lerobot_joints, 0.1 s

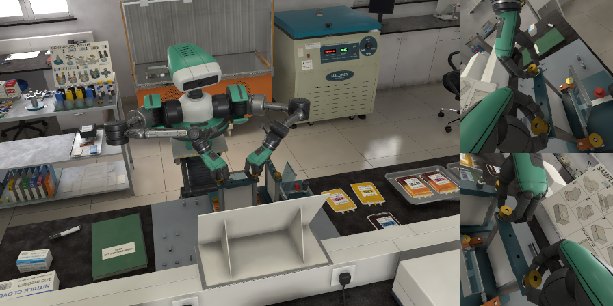R joints 111 34 -93 110 78 -62 43, 479 26 228, -1 0 -100, 78 62 -1, 21, tips 14 29 124, 24 66 125, 6 65 125, -9 40 61, -21 40 55. L joints 98 63 -80 103 115 -70 -37, 480 177 227, -1 0 -100, -24 97 0, 20, tips 16 -29 124, 24 -64 125, 6 -64 125, -10 -40 61, -21 -40 55. Torso joints 239. Base. Camera 1816 -171 1187, -84 15 -52, 21 98 -4
{"right_j1.pos": 110.8, "right_j2.pos": 34.3, "right_j3.pos": -92.9, "right_j4.pos": 110.1, "right_j5.pos": 78.2, "right_j6.pos": -62.0, "right_j7.pos": 42.8, "right_grip.pos": 22, "right_thumb_x.pos": 14.4, "right_thumb_y.pos": 29.5, "right_thumb_z.pos": 124.0, "right_index_x.pos": 23.7, "right_index_y.pos": 65.7, "right_index_z.pos": 125.1, "right_middle_x.pos": 5.7, "right_middle_y.pos": 64.8, "right_middle_z.pos": 125.0, "right_ring_x.pos": -9.4, "right_ring_y.pos": 40.0, "right_ring_z.pos": 60.9, "right_little_x.pos": -20.7, "right_little_y.pos": 39.5, "right_little_z.pos": 55.0, "left_j1.pos": 97.8, "left_j2.pos": 63.2, "left_j3.pos": -79.7, "left_j4.pos": 103.3, "left_j5.pos": 114.7, "left_j6.pos": -70.5, "left_j7.pos": -37.2, "left_grip.pos": 21, "left_thumb_x.pos": 15.8, "left_thumb_y.pos": -28.8, "left_thumb_z.pos": 123.7, "left_index_x.pos": 23.7, "left_index_y.pos": -64.2, "left_index_z.pos": 125.3, "left_middle_x.pos": 6.3, "left_middle_y.pos": -64.3, "left_middle_z.pos": 125.0, "left_ring_x.pos": -9.9, "left_ring_y.pos": -40.2, "left_ring_z.pos": 60.8, "left_little_x.pos": -21.3, "left_little_y.pos": -39.7, "left_little_z.pos": 55.3, "t1.pos": 238.9, "forward.pos": 0.0, "left.pos": 0.0, "turn_left.pos": 0.0}

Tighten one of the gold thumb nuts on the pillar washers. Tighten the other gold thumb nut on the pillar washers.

{"right_j1.pos": 112.3, "right_j2.pos": 27.0, "right_j3.pos": -93.6, "right_j4.pos": 111.0, "right_j5.pos": 67.5, "right_j6.pos": -79.0, "right_j7.pos": 78.4, "right_grip.pos": 6, "right_thumb_x.pos": 17.0, "right_thumb_y.pos": 42.2, "right_thumb_z.pos": 120.8, "right_index_x.pos": 23.0, "right_index_y.pos": 60.4, "right_index_z.pos": 123.8, "right_middle_x.pos": 5.5, "right_middle_y.pos": 58.3, "right_middle_z.pos": 122.9, "right_ring_x.pos": -9.5, "right_ring_y.pos": 40.3, "right_ring_z.pos": 58.7, "right_little_x.pos": -20.7, "right_little_y.pos": 39.5, "right_little_z.pos": 53.0, "left_j1.pos": 95.4, "left_j2.pos": 53.4, "left_j3.pos": -76.9, "left_j4.pos": 89.3, "left_j5.pos": 123.5, "left_j6.pos": -87.6, "left_j7.pos": -66.8, "left_grip.pos": 6, "left_thumb_x.pos": 16.0, "left_thumb_y.pos": -39.9, "left_thumb_z.pos": 120.7, "left_index_x.pos": 22.6, "left_index_y.pos": -57.2, "left_index_z.pos": 123.4, "left_middle_x.pos": 6.2, "left_middle_y.pos": -58.1, "left_middle_z.pos": 122.8, "left_ring_x.pos": -9.9, "left_ring_y.pos": -40.3, "left_ring_z.pos": 58.5, "left_little_x.pos": -20.2, "left_little_y.pos": -40.7, "left_little_z.pos": 53.9, "t1.pos": 240.1, "forward.pos": -0.2, "left.pos": 0.0, "turn_left.pos": 0.0}
